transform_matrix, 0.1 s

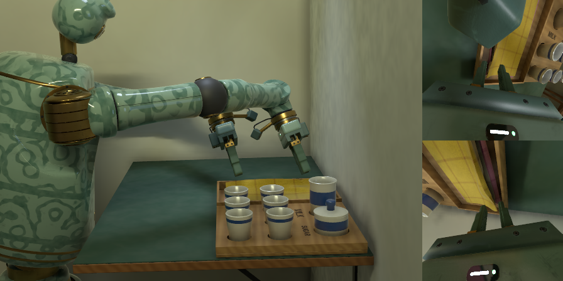R 700 -107 64, 20 -44 -87, 27 88 -38, 26. L 533 -58 64, 15 -44 -89, -28 -88 38, 26. Base. Camera 56 -1489 467, 27 94 -21, 96 -28 -4
right matrix: -0.941 0.268 0.205 0.700 0.155 0.883 -0.442 -0.107 -0.300 -0.384 -0.873 0.064; gripper: 0.026
left matrix: 0.948 -0.284 0.145 0.533 -0.197 -0.878 -0.436 -0.058 0.251 0.384 -0.888 0.064; gripper: 0.026
base: 0.000 0.000 0.000

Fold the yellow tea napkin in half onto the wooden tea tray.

right matrix: -0.934 0.276 0.226 0.703 0.177 0.909 -0.378 -0.101 -0.310 -0.313 -0.898 0.075
left matrix: 0.942 -0.292 0.164 0.535 -0.216 -0.905 -0.367 -0.052 0.256 0.310 -0.916 0.075
base: 0.000 0.000 -0.001
